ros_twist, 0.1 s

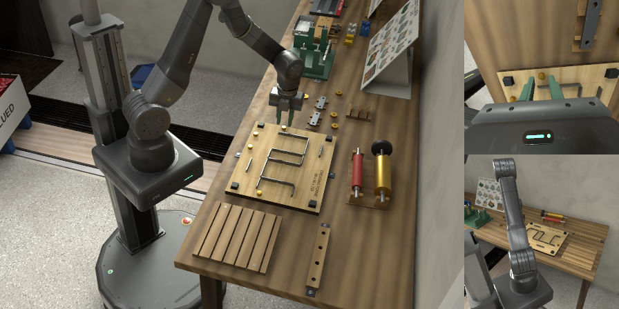R 237 435 37, 0 0 -100, 86 51 0, 28. Base. Camera 1048 -541 1039, -55 49 -68, 67 74 0

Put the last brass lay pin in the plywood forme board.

twist: {linear: {x: -0.007, y: -0.004, z: 0.204}, angular: {x: 0.00, y: 0.00, z: 0.00}}
gripper: {position: 0.068}
cmd_vel: {linear: {x: 0.000, y: 0.000}, angular: {z: 0.00}}
